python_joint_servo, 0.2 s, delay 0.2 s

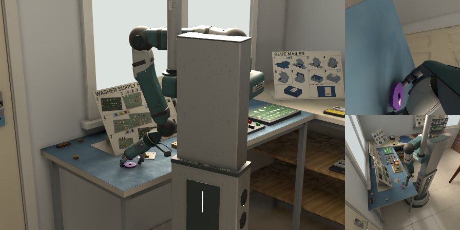R joints -107 83 118 -71 -50, -44 395 794, 34 48 -81, -82 57 0, 40, tips 15 9 124, 15 84 125, 6 44 74. Torso joints 826. Base. Camera -1616 -754 1625, 82 49 -31, 51 -86 -1
arm.servo_j([-1.869, 1.443, 2.062, -1.234, -0.880])
arm.gripper.move(0.040)
arm.move_thumb(0.015, 0.009, 0.124)
arm.move_index(0.015, 0.084, 0.125)
arm.move_middle(0.006, 0.044, 0.074)
torso.move(0.826)
base.move(0.000, 0.000, 0.000)

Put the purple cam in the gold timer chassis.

arm.gripper.move(0.030)
arm.move_thumb(0.015, 0.016, 0.124)
arm.move_index(0.015, 0.075, 0.125)
